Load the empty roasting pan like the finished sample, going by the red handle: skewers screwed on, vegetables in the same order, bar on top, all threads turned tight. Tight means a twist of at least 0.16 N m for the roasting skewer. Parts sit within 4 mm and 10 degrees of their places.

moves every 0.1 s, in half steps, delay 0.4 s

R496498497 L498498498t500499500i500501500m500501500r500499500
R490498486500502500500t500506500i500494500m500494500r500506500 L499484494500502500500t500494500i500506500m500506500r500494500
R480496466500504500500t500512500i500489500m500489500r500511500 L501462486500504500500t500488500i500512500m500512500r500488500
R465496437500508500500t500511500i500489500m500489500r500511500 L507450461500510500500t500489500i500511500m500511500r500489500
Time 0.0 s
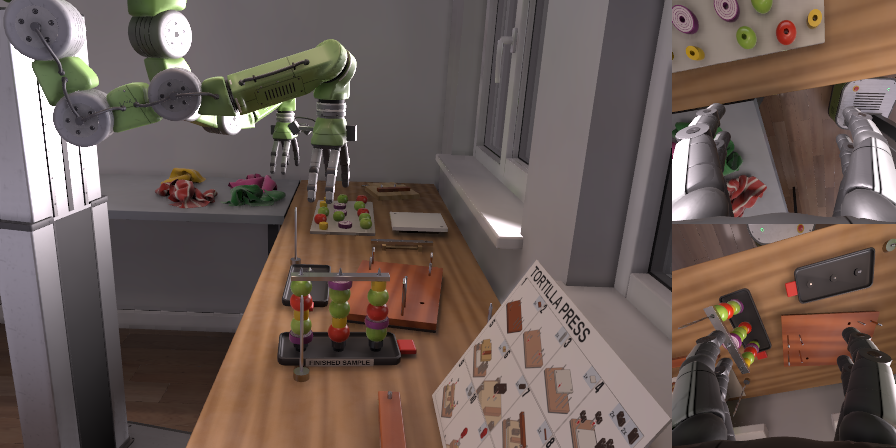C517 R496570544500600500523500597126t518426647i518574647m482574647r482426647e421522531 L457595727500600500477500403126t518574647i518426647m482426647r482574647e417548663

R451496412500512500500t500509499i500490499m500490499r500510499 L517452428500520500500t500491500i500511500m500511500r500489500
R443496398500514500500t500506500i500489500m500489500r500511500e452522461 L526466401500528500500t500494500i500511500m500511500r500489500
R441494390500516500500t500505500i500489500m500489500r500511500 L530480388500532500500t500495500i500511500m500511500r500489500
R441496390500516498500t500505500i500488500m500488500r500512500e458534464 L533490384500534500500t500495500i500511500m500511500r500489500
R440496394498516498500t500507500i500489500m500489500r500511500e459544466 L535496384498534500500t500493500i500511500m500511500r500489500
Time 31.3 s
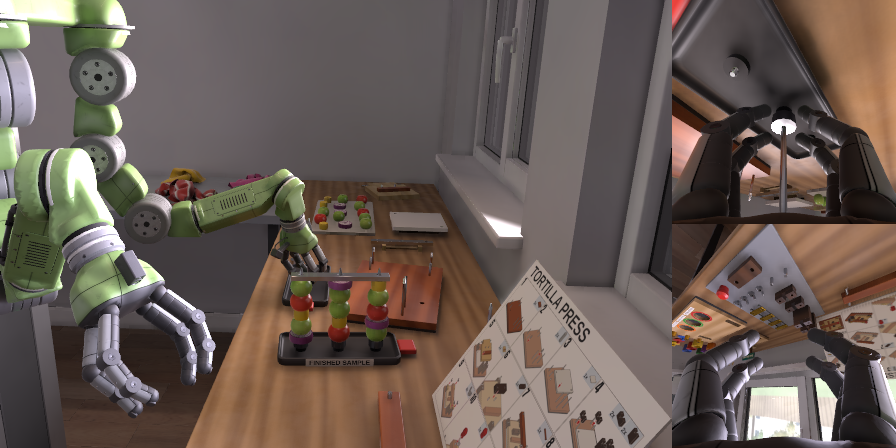C517 R455584381555574461558500582053t518465646i518534646m482534646r482466646e379585450 L483637588521594527421500561028t518522647i518478647m482479647r482522647e395593558

Lt500495500i500506500m500505500r500495500
Lt500495500i500506500m500505500r500495500
L498500500t500499500i500501499m500505500r500495500
Lm500505500r500495500
Lm500506500r500499500
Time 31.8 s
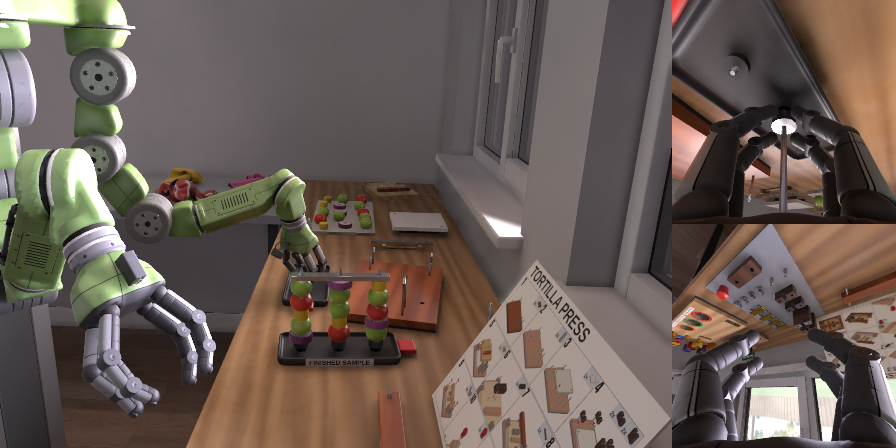C517 R456584381555574461558500582053t518465646i518534646m482534646r482466646e379585450 L483637588521594526421500561012t518514647i518486647m482486647r482514647e396593558

Lt500498499i500502499m500504499r500498499
Lt500486494i500519492m500518491r500482491
L498500500500502500500t500475487i500535480m500533478r500466479
L498500500500516500500t500472483i500539474m500535474r500465476
L496502502500532500500t499473483i500540471m500537471r500463473
L496502504498554500500t499474482i500541469m500538470r500462471
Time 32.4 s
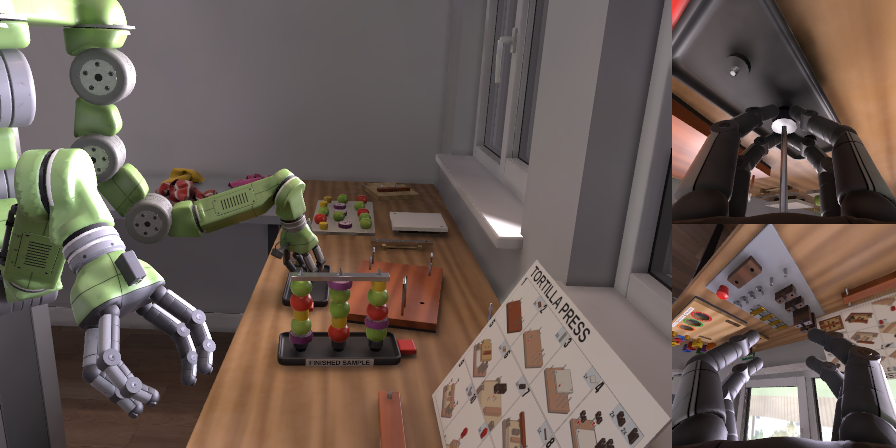C517 R456584381555574461558500582053t518465646i518534646m482534646r482466646e379585450 L483637588521594527421500561007t518511646i518488646m482493646r482507646e396593558

L496504506498574500500t498475483i500541469
L496504506498582500500m500538471
L498502506500584502500
L498502506500584502500
L500504506498582502500
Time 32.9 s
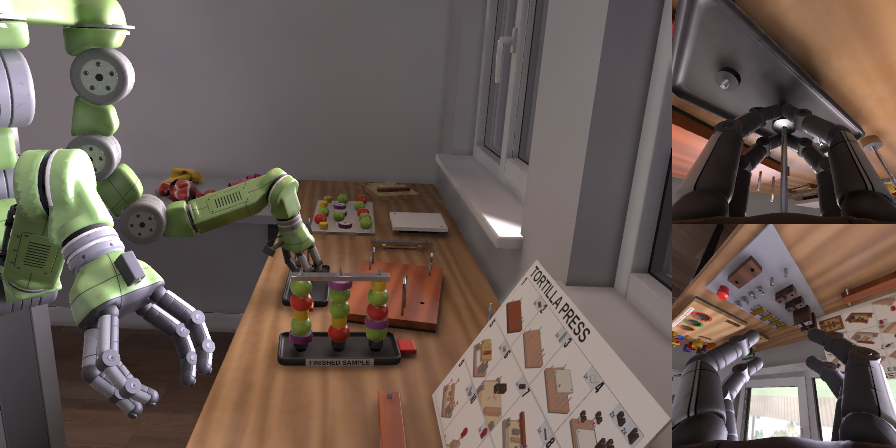C517 R455584381555574462558500582053t518465646i518534646m482534646r482466646e379585450 L483637588530594517450500586000t521504644i518491646m482496644r482505644e391593559

L500504506498582504500
L502504506500584504500
L502504506502584502500
L502504506502582502500
L504504504502582504500
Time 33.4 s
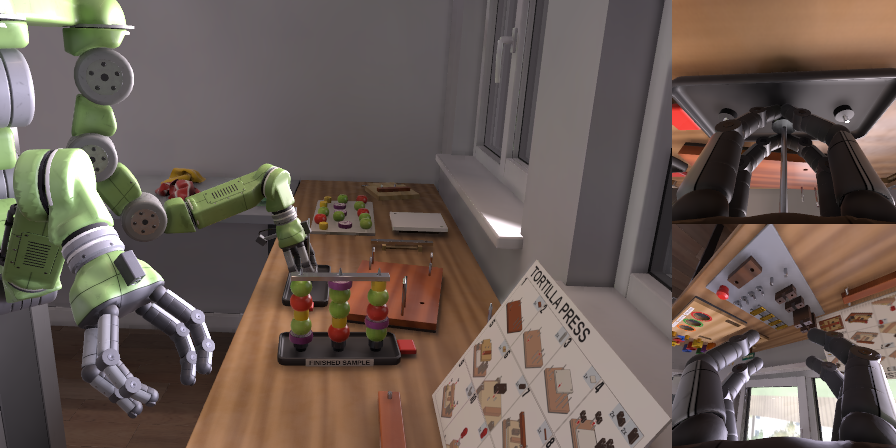C517 R455584381555574462558500582053t518465646i518534646m482534646r482466646e379585450 L483637588534594491524501597000t521503643i518491646m482496644r482505644e393592562

L504504504502582504500
L504504504502582502500
L504504502502584502500
L504504502504584502500
L506504500504582502500
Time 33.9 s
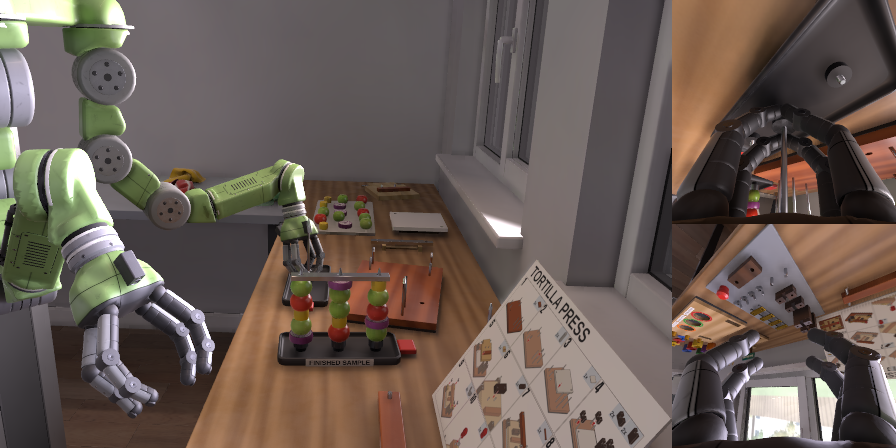C517 R455584381555574462558500582053t518465646i518534646m482534646r482466646e379585450 L483637588519593469585500552000t521503643i518491646m482496644r482505644e405587570

L504504500504582500500
L504504500504584500500
L504504498504584500500
L504504498504584500500
L504504496504584498500
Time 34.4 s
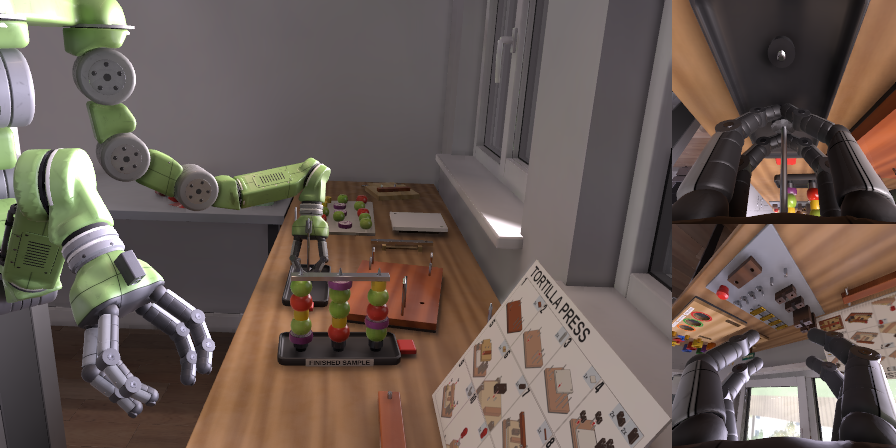C517 R455584381555574462558500582053t518465646i518534646m482534646r482466646e379585450 L483637589493593465597499478000t521503643i518491646m482496644r482505644e419576576

L502504496504582498500
L502504496504582498500
L502504496504584498500
L500504496502584496500
L500504496502580496500
